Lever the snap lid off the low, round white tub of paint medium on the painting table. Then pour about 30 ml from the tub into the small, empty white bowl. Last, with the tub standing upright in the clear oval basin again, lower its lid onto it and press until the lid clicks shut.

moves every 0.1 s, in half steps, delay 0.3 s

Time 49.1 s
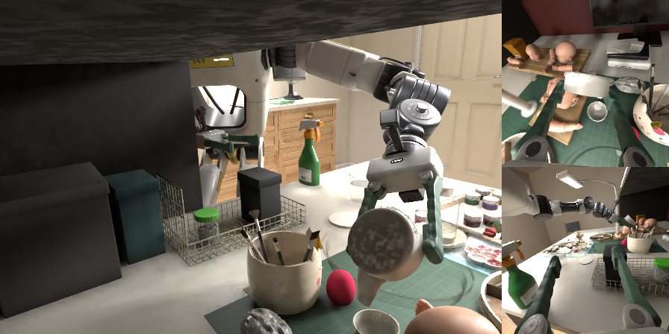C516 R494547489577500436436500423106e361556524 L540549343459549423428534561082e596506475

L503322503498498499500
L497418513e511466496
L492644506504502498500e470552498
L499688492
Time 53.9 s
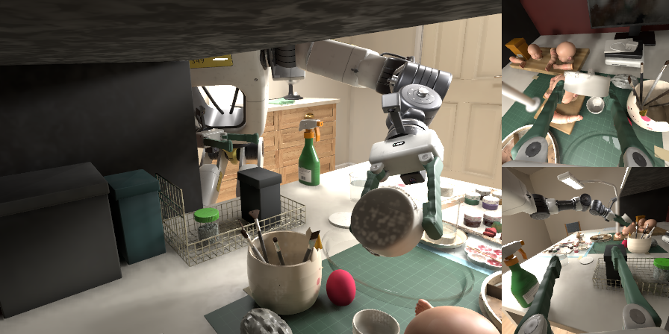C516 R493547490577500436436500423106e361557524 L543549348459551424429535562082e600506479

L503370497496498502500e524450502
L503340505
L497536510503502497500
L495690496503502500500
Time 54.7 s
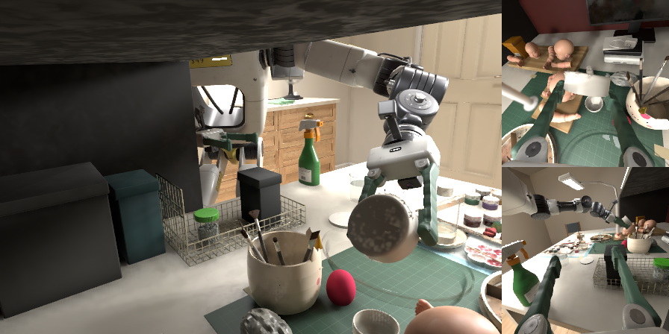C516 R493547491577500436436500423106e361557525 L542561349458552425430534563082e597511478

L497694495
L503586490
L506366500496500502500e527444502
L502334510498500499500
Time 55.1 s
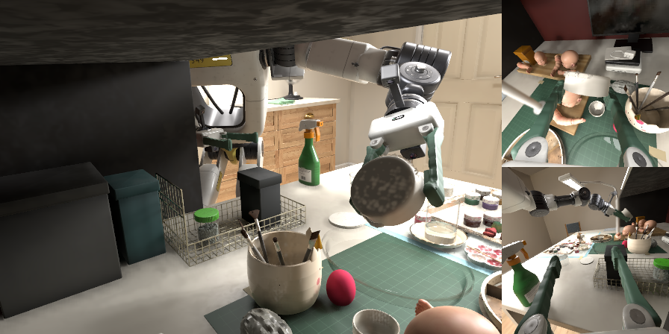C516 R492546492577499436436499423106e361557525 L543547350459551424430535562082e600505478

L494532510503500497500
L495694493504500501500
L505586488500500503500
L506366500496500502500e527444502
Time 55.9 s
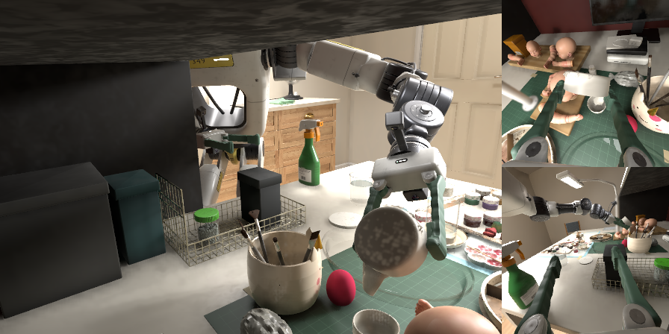C516 R494547490577500436436500423106e361556524 L544543348459549423429535561082e601503479

L506366500e526442501
L501334511498500499500
L494534510501502498500
L498700493503502500500
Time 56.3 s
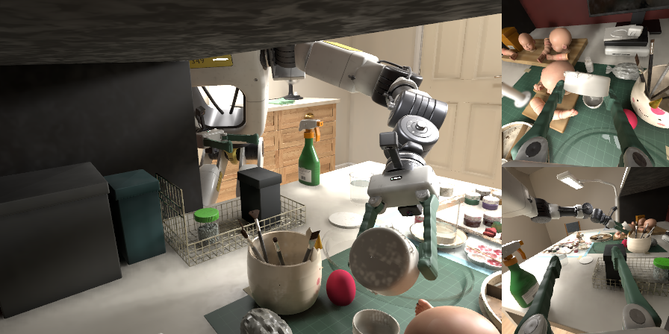C516 R494548489577501436436500423106e361557524 L543563347458550424429534562082e598512479

L506626490502500501500
L506456500e513476500
L499402510
L495454509
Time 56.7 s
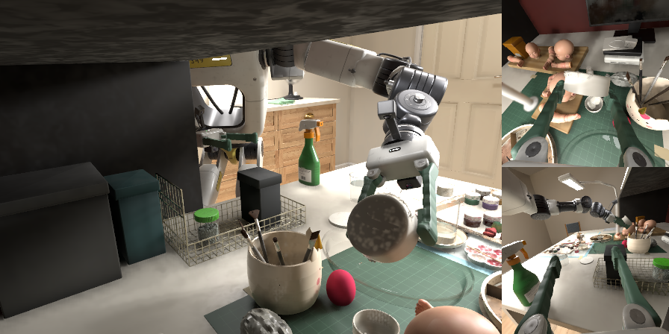C516 R493547491577500436436500423106e361557525 L543561348458552425430534563082e597511478

hold
hold
hold
hold
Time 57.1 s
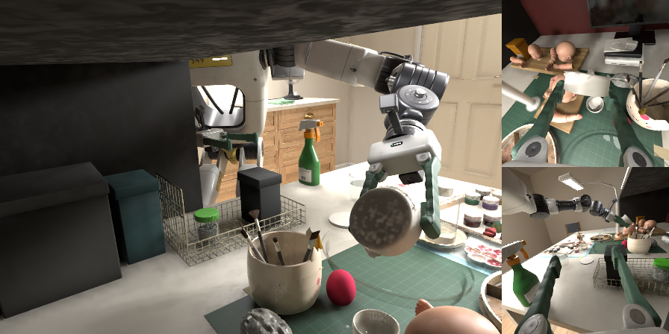C516 R492547491577500436436500423106e361557525 L543552349459551425430535562082e599507478

hold
hold
hold
hold
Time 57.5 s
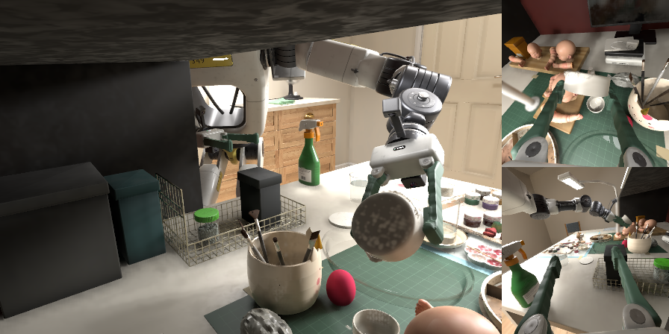C516 R493547491577500436436500423106e361557525 L543553349459551425430534562082e599507478

hold
hold
hold
L500500500
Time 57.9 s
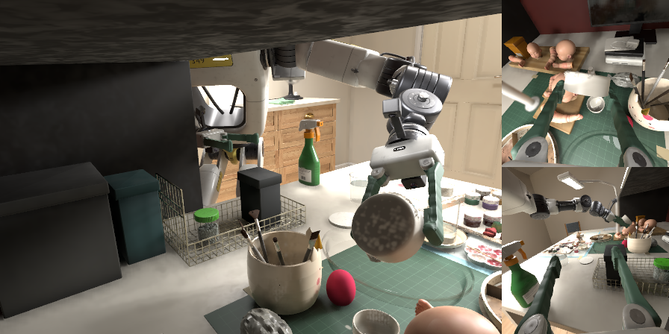C516 R493547490577500436436500423106e361557525 L543554348459551425430534562082e599507478

hold
hold
hold
hold
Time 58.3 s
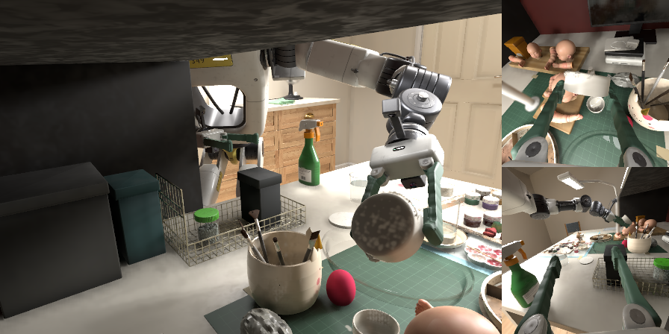C516 R493547490577500436436500423106e361557525 L543554348459551425430534562082e599507478

hold
hold
hold
hold
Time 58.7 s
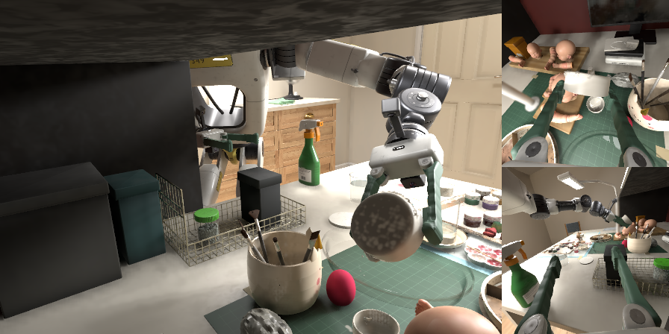C516 R493547490577500436436500423106e361557525 L543554348459551425430534562082e599507478

hold
hold
L496472499505506488500
L493442499509510476500
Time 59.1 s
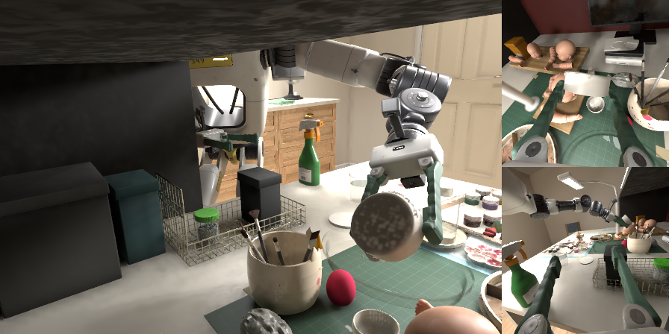C516 R493547490577500436436500423106e361557525 L543554348459551425430534562082e599507478

L494424500513512472500
L493426502515514470500
L494434500512512473500
L496468499511510478500
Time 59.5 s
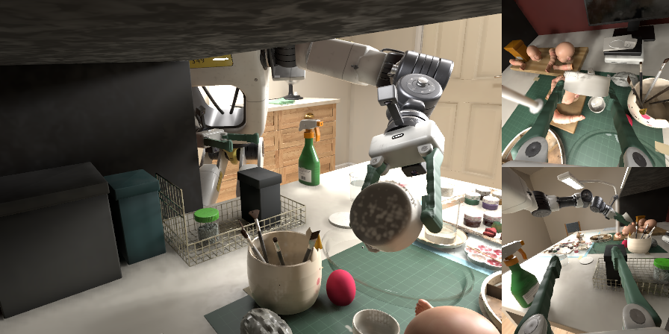C516 R493547490577500436436500423106e361557525 L542546348461558429436539567082e597499473

L497590497510508485500
L498716496511504491500e464572490
L500638497504500498500
L503412500495498503500
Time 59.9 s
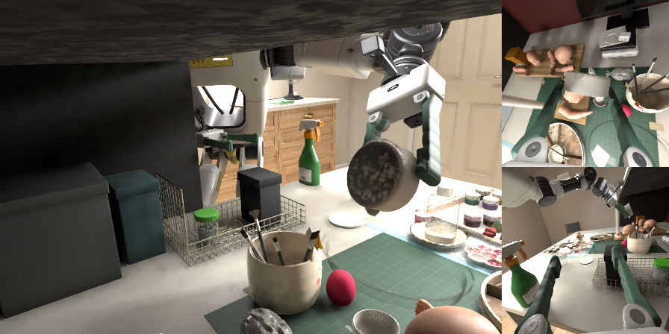C516 R493547490577500436436500423106e361557525 L542535348466569437449543574082e591490467

L504282508492498504500
L500348513
L496492502
L499652489507502498500e487552500
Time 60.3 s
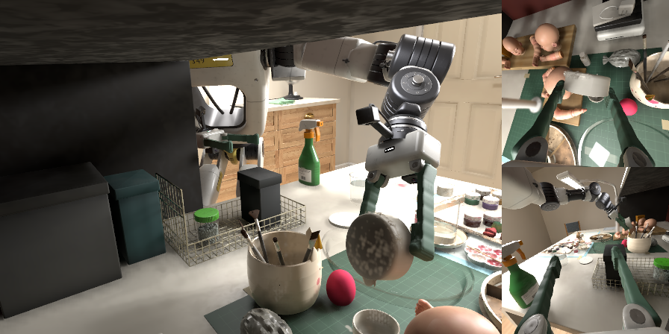C516 R493547489577500436436500423106e361557524 L542552347467572439451542576082e589496466

L501738490510502498500e470586498
L500594500501500498500e493538502
L500366506493498502500e525452508
L504282511493498502500e526414503
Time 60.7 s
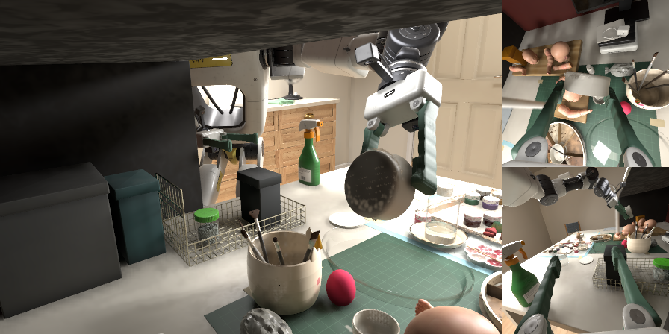C516 R493547490577500436436500423106e361557525 L541545348467572439451542577082e589493465

L501374508
L498526496503500500500
L498676490507502498500
L500724494507502498500
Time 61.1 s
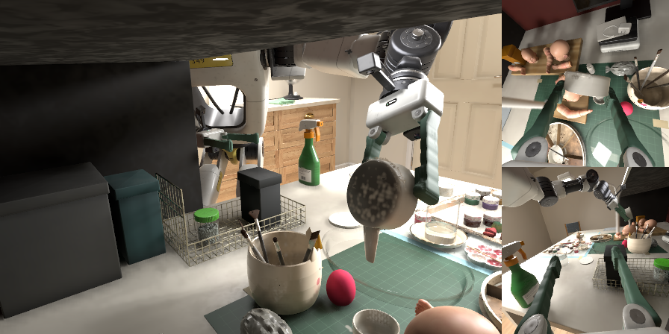C516 R493547491577500436436500423106e361557525 L541532349467570437450544575082e590488466

L500550500500500500500
L500332506492498504500e529434506
L502292510493498502500
L499400507
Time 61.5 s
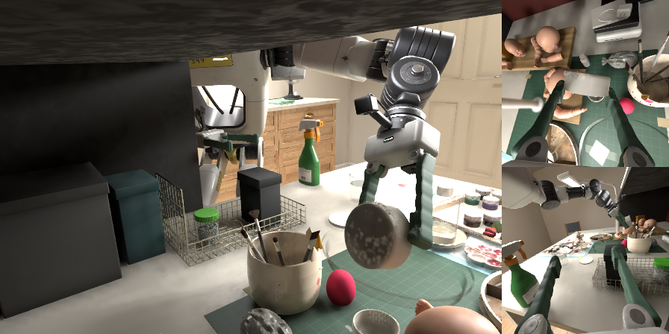C516 R493547490577500436436500423106e361557525 L541561348467574441452541578082e586499465

L497560495503502500500
L499698489508502499500
L501704496507502498500
L500504503497500500500e507502504
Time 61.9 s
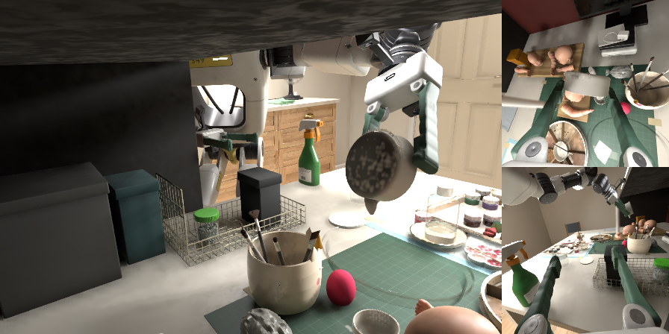C516 R493547491577500436436500423106e361557525 L541532349467570437450544575082e590488466

L500308506493498502500e527422505
L502308510496498502500e515420497
L499428507
L498592493504500498500
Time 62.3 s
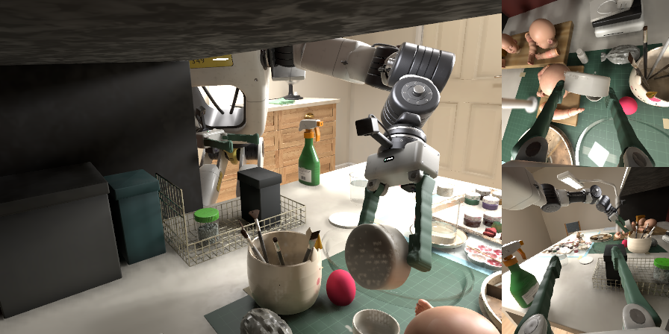C516 R493547490577500436436500423106e361557524 L542550347467571438451543576082e590492466

L501718490508502496500
L500672497
L500456503496498502500e516484509
L502292507492498504500e528412500
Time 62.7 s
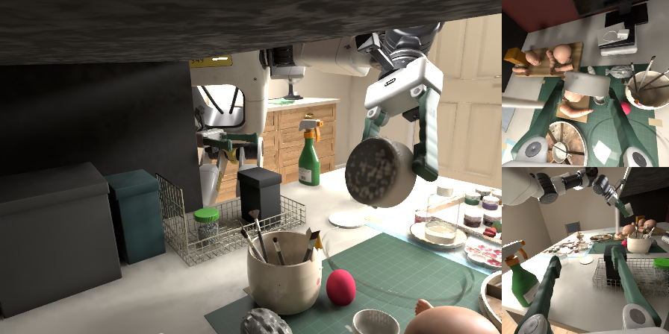C516 R493547491577500436436500423106e361556525 L541540348467572439451543576082e589491465

L502328510e511428496
L499460504
L498622493507500498500
L501734490508502496500
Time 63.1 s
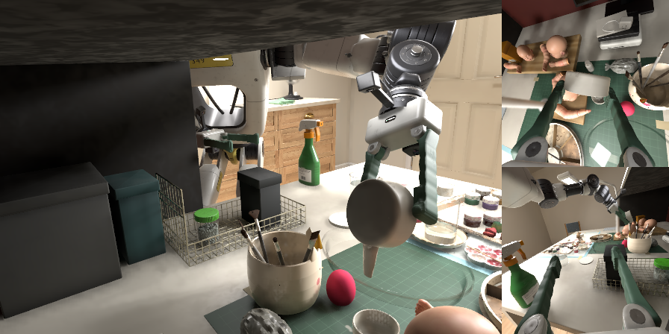C516 R493547490577500436436500423106e361557525 L542540348467570437450544575082e591491467

L500638497
L502410504496498502500e520464507
L504282508493498502500e527408499
L501352511497500500500
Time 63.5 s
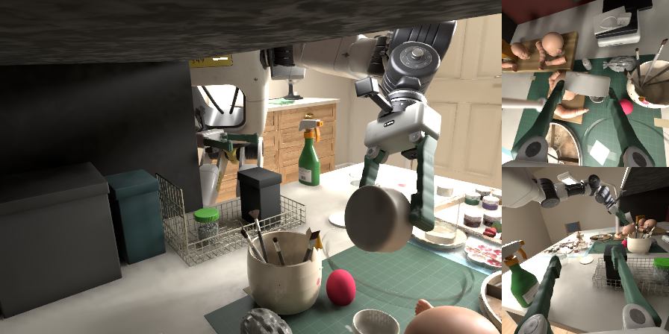C516 R493547490577500436436500423106e361557525 L541557348467573441452541577082e587498465

L497494500
L496652492507502498500
L498738493510502498500
L500596500503500500500
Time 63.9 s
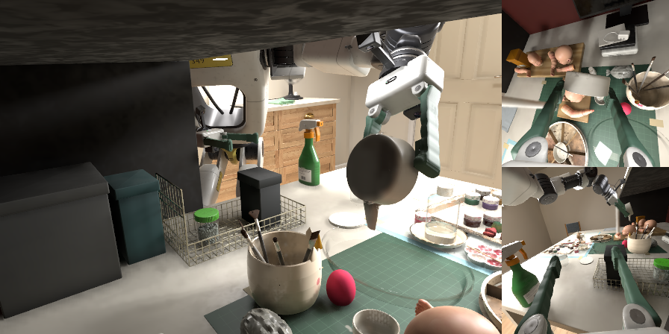C516 R493547491577500436436500423106e361557525 L542531349467570437450544575082e591488466

L500368506493498502500e525446505
L504282508493498502500
L499374510
L498528499503502500500
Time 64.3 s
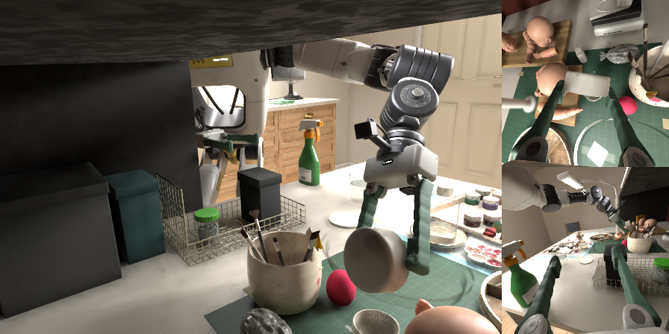C516 R493547490577500436436500423106e361557525 L541561347467573440451541577082e587500466

L499676489508502496500
L500726494508502496500
L499550502500500500500e500520506
L500332506492498504500e529434506
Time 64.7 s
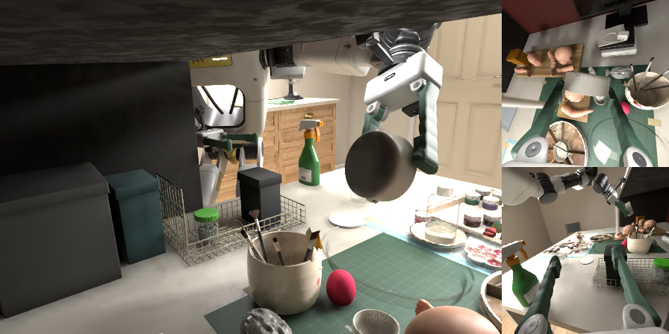C516 R493547490577500436436500423106e361557525 L541541348467571438451543576082e588494465

L504292508493498502500e519414495
L501402508
L498560496504502498500
L498698490510502498500
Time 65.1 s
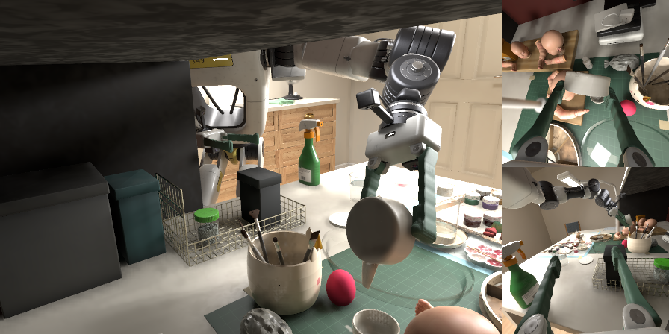C516 R493547490577500436436500423106e361557525 L542538348467570437450544575082e591489466

L498704496507502498500
L500504503497500500500
L500306506492498504500e527422502
L502306510495498503500
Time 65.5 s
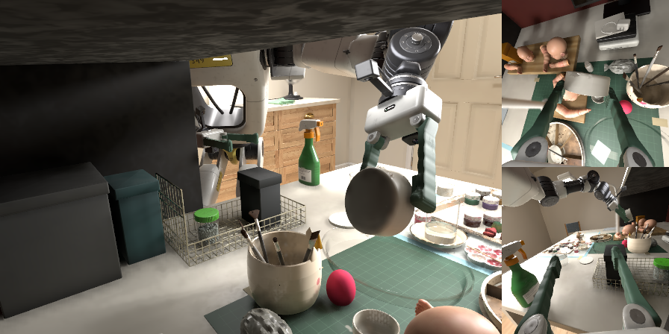C516 R493547490577500436436500423106e361557525 L541551348467573440452541577082e588495465

L500420506
hold
L501506493
L500498500500500500500
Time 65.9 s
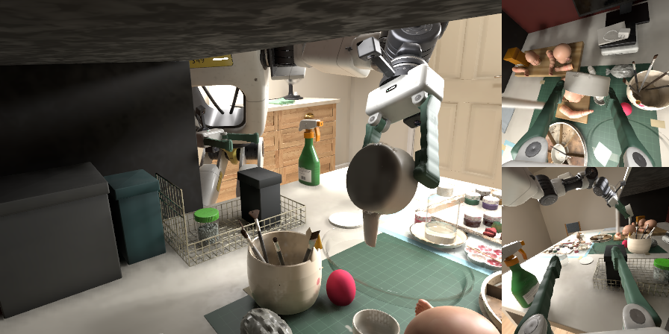C516 R493547491577500436436500423106e361557525 L542533349467570437450544575082e591489466

hold
hold
hold
hold
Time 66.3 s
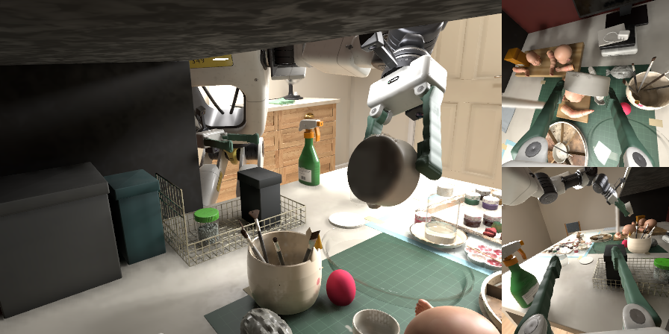C516 R493547490577500436436500423106e361557525 L542533348467570437450543575082e590488466

hold
hold
hold
hold
